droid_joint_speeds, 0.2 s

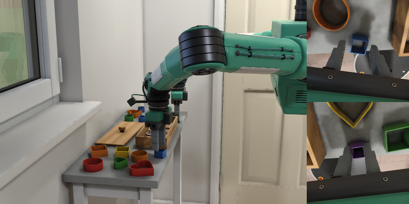R joints 86 47 -101 113 -98 78 -120, 519 -206 23, 0 0 -100, 11 -99 0, 22. L joints 102 45 -118 113 90 -68 52, 523 215 44, 0 0 -100, -24 -97 0, 43. Torso joints 557. Base. Camera 296 1447 484, 19 -96 -23, -98 -19 -1

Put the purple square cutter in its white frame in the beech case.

[0.06, 0.00, -0.02, 0.01, 0.05, 0.00, 0.00, 0.88, -0.01, 0.00, 0.00, 0.00, -0.01, 0.01, 0.00, 0.61, 0.003, 0.000, 0.000, 0.00]
